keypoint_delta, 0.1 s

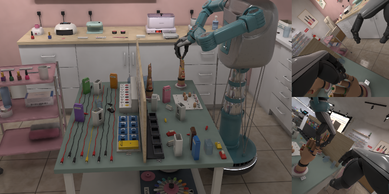R 264 714 2173, -26 89 -37, -82 -41 -40, 58, tips 15 10 124, 21 83 125, 4 83 125. L 251 707 2027, -3 100 -3, 96 2 -28, 1, tips 15 -37 124, 22 -52 124, 4 -55 125. Base. Camera 921, 0 45 89, 100 0 0

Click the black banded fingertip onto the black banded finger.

R499500500503502502496499498t500500500i500500500m500499500 L499508499498500500507500498t501491497i499504498m500503499
